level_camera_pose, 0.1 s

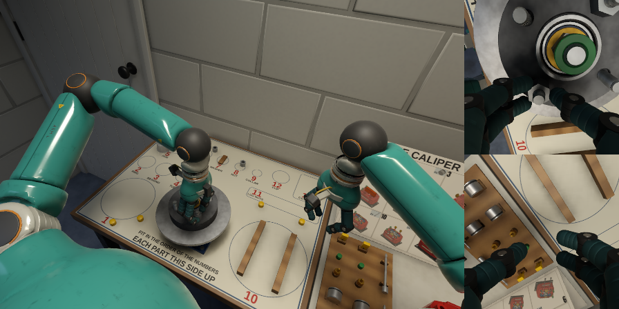R 233 499 333, 0 100 -1, -53 0 85, 28, tips 0 -23 145, 12 22 146, -12 22 146. L -64 577 401, 0 100 0, 61 0 79, 16, tips 0 16 146, 12 -16 147, -12 -17 148. Base. Camera 710, 3 67 74, 100 -5 0
R558625333500600499447500585028t500500500i500500500m500500500 L484644350500600500561500579016t500500500i500500500m500500500 B500500500

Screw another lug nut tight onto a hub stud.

Rt500501500i500499499 L484645350500600500521500598000t500496499i500503499m500505498
